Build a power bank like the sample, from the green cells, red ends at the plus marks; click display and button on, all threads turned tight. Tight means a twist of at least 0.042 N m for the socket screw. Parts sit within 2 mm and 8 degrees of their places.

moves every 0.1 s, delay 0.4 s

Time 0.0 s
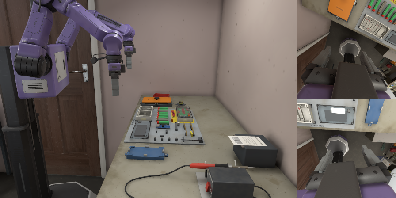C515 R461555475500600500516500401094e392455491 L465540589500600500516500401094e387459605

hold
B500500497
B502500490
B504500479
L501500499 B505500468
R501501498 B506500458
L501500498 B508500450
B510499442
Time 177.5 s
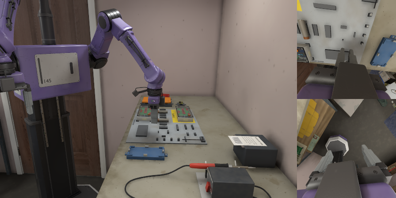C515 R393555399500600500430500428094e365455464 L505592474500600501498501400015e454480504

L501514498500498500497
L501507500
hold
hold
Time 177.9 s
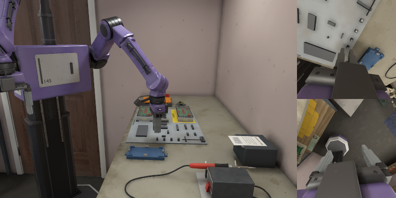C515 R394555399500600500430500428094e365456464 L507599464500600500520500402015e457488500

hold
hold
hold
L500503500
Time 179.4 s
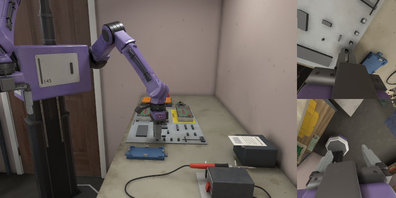C515 R393555399500600500430500428094e365456464 L507604464500600501521501402012e458491499

hold
L500491501
L499482502500499500500
L497470507500493500500e494476512
L494466514500486500500e491470516
L489469527500474500500
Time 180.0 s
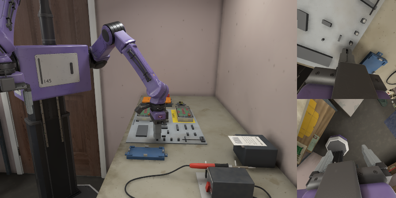C515 R394555399500600500430500428094e365456464 L507603464500600501521501402005e458490499

L485478538500463500500e485468518
L482488546500455500500e484472517
L480495550500451500500
L479499552501449501500e486480514
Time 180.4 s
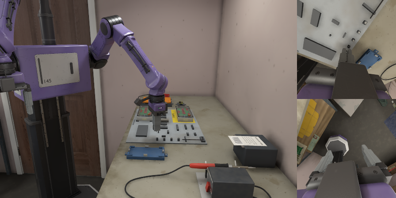C515 R394555399500600500430500428094e365456464 L505593468500600500536500407005e455480503

L479500552501449501500e488481515
L480500552501449500500
L479500552500449500500
L479500552500449500500
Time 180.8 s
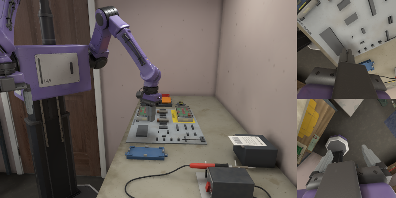C515 R394555399500600500430500428094e365456464 L499590485500600500582500442005e449471509

L479500551500449500500
L481500548501452500500
L483501544501457500500
L486507535501465501500
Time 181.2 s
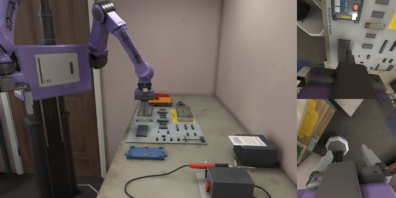C515 R394555399500600500430500428094e365455464 L491590504500600499600500502005e445465514

L489513526501474501500
L494516516501485500500
L498516508500493500500
L499512502
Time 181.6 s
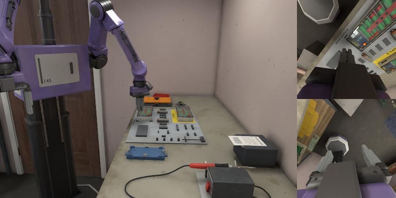C515 R393555399500600500430500428094e365455464 L485590520500600500584500554005e443463517

L500508500
hold
hold
hold
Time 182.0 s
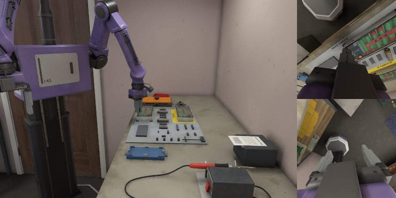C515 R394555399500600500430500428094e365455464 L483596524499600500575501566005e449464519

L500502500
L500503500
L500505500
L500505500
L500505500
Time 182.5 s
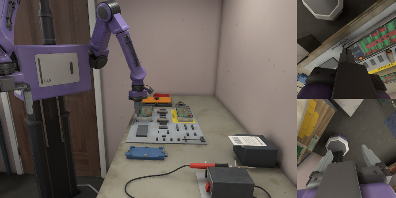C515 R393555399500600500430500428094e365455464 L483597524499600500576501565005e451465519

L500503500
L500502500
hold
hold
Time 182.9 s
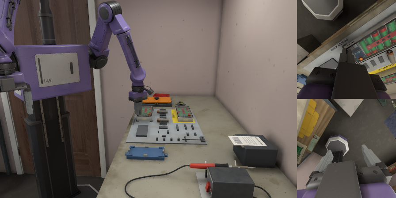C515 R394555399500600500430500428094e365455464 L483598524499600500576501565005e453466519

L500501500500524500500
L500501500500547500500
L500501500500563500500
L500501500500567500500
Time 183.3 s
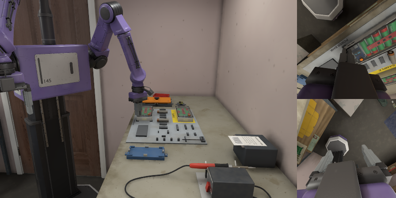C515 R393555399500600500430500428094e365455464 L483599524500600500576501565005e453466519

L500501500500568500500
L500501500500568500500
L500501500499568501500
L500501500499568501500
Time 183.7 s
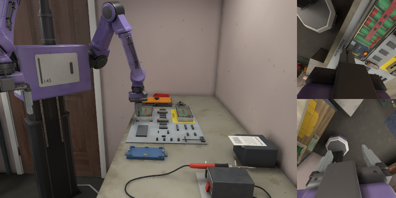C515 R393555399500600500430500428094e365455464 L483599524500600500600500506005e456465524

L500501500500568501500
L500501500500568500500
L500501500500568500500
L500501500500568500500
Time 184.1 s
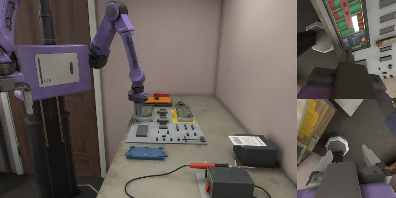C515 R393555399500600500430500428094e365455464 L483599524500600500572500431005e459464530

L500501500500568501500
L500501500500568501500
L500501500500568501500
L500501500500568500500
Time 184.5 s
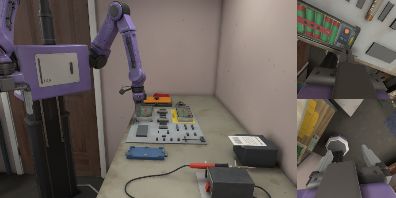C515 R393555399500600500430500428094e365455464 L483599524500600500497500400005e462464535

L500501500500568500500
L499501500500568500500e512504526
L499501500500568501500
L499501500500568501500
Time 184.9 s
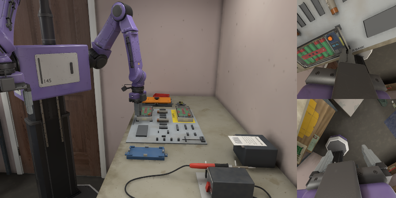C515 R393555399500600500430500428094e365455464 L483599524500600500424501435005e464464541

L500501500500569501500
L500501500499569500500
L500501500499568500500
L500501500499568500500
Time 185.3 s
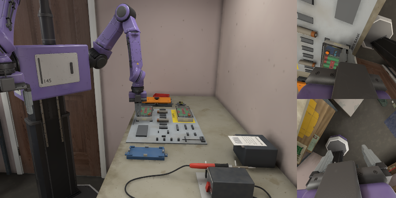C515 R394555399500600500430500428094e365455464 L483599524500600500401500512005e469466551

L500501500500568500500
L500501500500568500500e510521535
L500501500500567500500
L500501500500567500500e508523531
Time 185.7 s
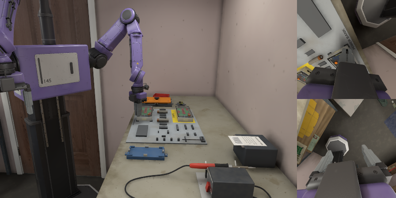C515 R393555399500600500430500428094e365455464 L483599524500600500443500582005e473471564

L500501500500568501500
L499501500500568501500e506522526
L499501500500568500500
L499500500500564500500e504520521
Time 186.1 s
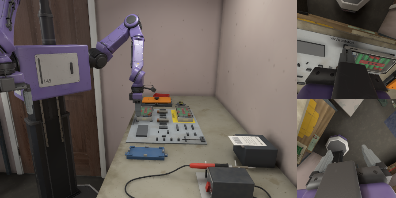C515 R393555399500600500430500428094e365456464 L483599524500600500522500598005e476478575

L500500500500544500500
L500500500500522501510
L500500500500506500507
L499500500500501500500
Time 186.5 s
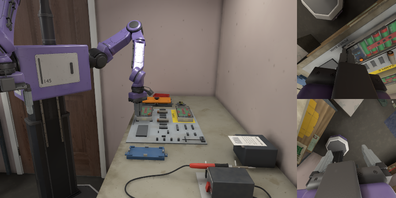C515 R394555399500600500430500428094e365456464 L483599524500600500587500550005e478485583

hold
L500500500500496500500
L500500500500477500500
L500500500500455500500e498487488
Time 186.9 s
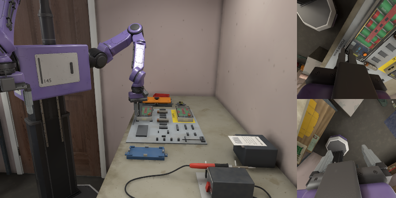C515 R394555399500600500430500428094e365455464 L483599524500600500595500532012e478487585

L500500500500439500500
L500500500500434500500e496482481
L500500500500433500500
L500500500500433500500
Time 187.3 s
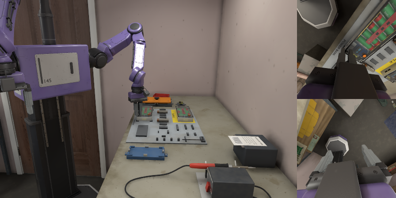C515 R394555399500600500430500428094e365455464 L483599524500600500584500554012e478485583

L500500500500432500500e493480473
L500500500500432500500
L500500500500432500500e491481469
L500499500500433499500
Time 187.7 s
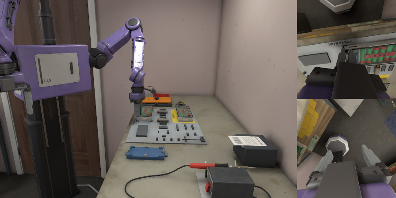C515 R394555399500600500430500428094e365455464 L483599524500600500518500598012e476478575

L500500500500433500500
L500500500500433500500e488486465
L500500500500433500500
L501500500500433500500
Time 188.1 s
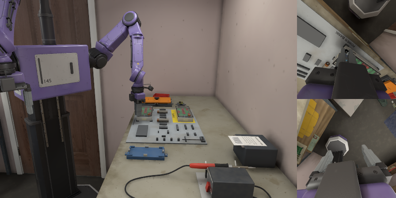C515 R394555399500600500430500428094e365455464 L483599524500600500439500579012e473471563

L500500500500433500500
L500500500500433500500
L500499500500433500500
L500500500500433500500
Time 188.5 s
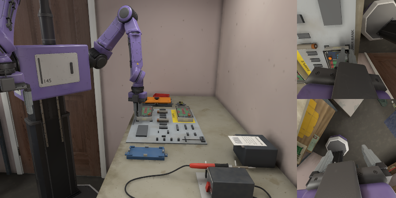C515 R394555399500600500430500428094e365455464 L483599524500600500400500508012e469466550

L500500500500433500500
L500500500500433500500
L501500500500433500500
L500500500500433500500
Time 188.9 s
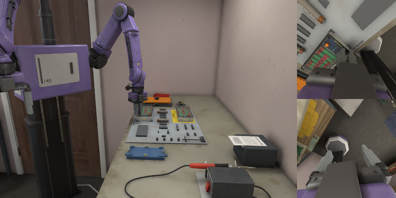C515 R393555399500600500430500428094e365455464 L483599524500600500427500431012e465464541

L500500500500434500500
L500500500500434500500
L500500500500433500500
L500500500500433500500
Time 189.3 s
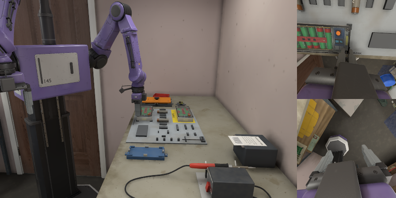C515 R393555399500600500430500428094e365455464 L483599524500600500502500400012e462464535

L500500500500433500500e494501489
L500500500500433500500
L500499500500433499500
L500499500500433499500
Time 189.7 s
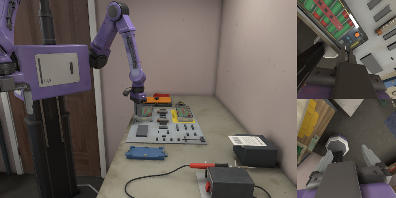C515 R394555399500600500430500428094e365455464 L483599524500600501575501434012e459464529

L500500500500433500500
L500500500500437500500
L501500500500456500500
hold
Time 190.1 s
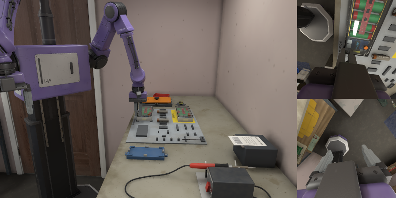C515 R394555399500600500430500428094e365456464 L483599524500600500599500511012e456465524

L500500500500494500500
hold
hold
L499500499500501500488
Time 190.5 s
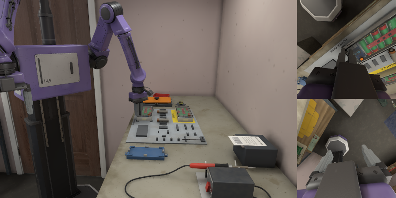C515 R394555399500600500430500428094e365456464 L483599524500600500576500565012e453466519

hold
hold
hold
L500500500500504500500
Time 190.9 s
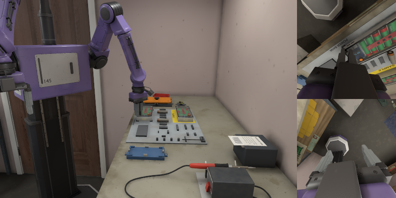C515 R393555399500600500430500428094e365456464 L483599524499600500576500565006e453466519

L500500500500523500500
L500500501500545500500
L500500501500560500500
L500500501499566500500
L500500501499567500500
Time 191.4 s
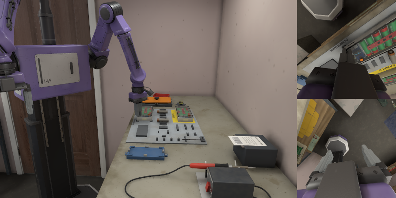C515 R393555399500600500430500428094e365456464 L483599524500600500578500563005e453466520

L500500501500567501500
L500500501500567500500
L500500501500567500500
L500500501500567500500
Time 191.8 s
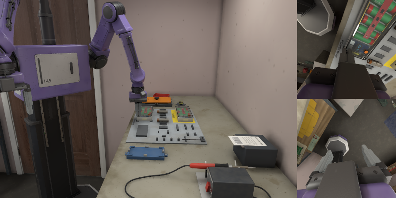C515 R393555399500600500430500428094e365456464 L483599524500600500600500495005e457464526

L500500501500567501500
L500500500500567501500
L500500500500567500500
L500500500500567500500
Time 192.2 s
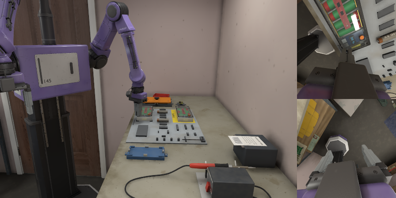C515 R393555399500600500430500428094e365456464 L483599524500600500564500423005e460464532

L500500500500567500500
L500500500500567500500
L500500500500567500500
L500500500500566501500e511503525
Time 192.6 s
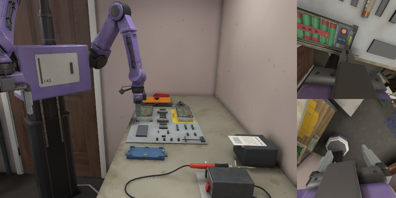C515 R394555399500600500430500428094e365456464 L483599524500600500486500401005e463464537

L500500500500566501500
L500500500500567500500
L500500500500567500500
L499500500500567500500e514510535
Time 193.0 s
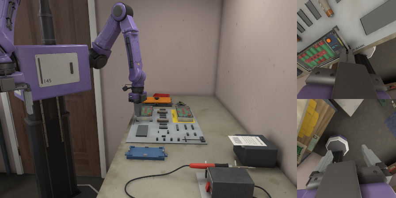C515 R394555399500600500430500428094e365456464 L483599524501600500417501444005e465465543

L499500500500567500500
L500500500499567500500
L500500500499567501500
L500500500500567501500
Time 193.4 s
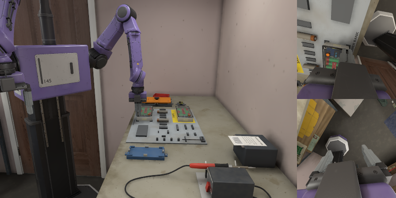C515 R394555399500600500430500428094e365456464 L483599524500600500403500524005e470467553

L499500500500567500500e510521535
L499500500500567500500
L499500500500567500500
L499500500500567500500e505521527
